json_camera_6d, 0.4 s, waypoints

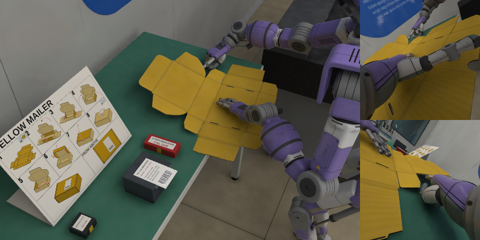R 139 -211 1727, -30 83 47, -73 12 -68, 0, tips 27 83 88, 26 142 99, 5 40 64, -10 38 58. L 225 9 1523, -10 58 81, 50 73 -46, 96, tips 122 -1 31, 27 -145 95, 4 -157 98, -18 -147 95. Base. Camera 1821, -1 -72 -69
{"right": {"position": [0.139, -0.211, 1.727], "rotation": [0.619, 0.539, -0.571, -0.727, 0.118, -0.676], "gripper": 0.000, "thumb": [0.027, 0.083, 0.088], "index": [0.026, 0.142, 0.099], "middle": [0.005, 0.040, 0.064], "ring": [-0.010, 0.038, 0.058]}, "left": {"position": [0.225, 0.009, 1.523], "rotation": [0.862, -0.353, 0.363, 0.496, 0.735, -0.463], "gripper": 0.096, "thumb": [0.122, -0.001, 0.031], "index": [0.027, -0.145, 0.095], "middle": [0.004, -0.157, 0.098], "ring": [-0.018, -0.147, 0.095]}, "base": [0.000, 0.000, 0.000]}

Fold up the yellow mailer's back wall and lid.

{"right": {"position": [0.131, -0.204, 1.723], "rotation": [0.658, 0.516, -0.549, -0.698, 0.142, -0.702], "gripper": 0.000, "thumb": [0.027, 0.083, 0.087], "index": [0.031, 0.147, 0.093], "middle": [0.005, 0.040, 0.064], "ring": [-0.010, 0.038, 0.058]}, "left": {"position": [0.227, 0.025, 1.535], "rotation": [0.863, -0.358, 0.357, 0.501, 0.699, -0.510], "gripper": 0.096, "thumb": [0.122, -0.001, 0.031], "index": [0.026, -0.137, 0.104], "middle": [0.008, -0.162, 0.091], "ring": [-0.018, -0.138, 0.104]}, "base": [0.000, 0.000, 0.000]}
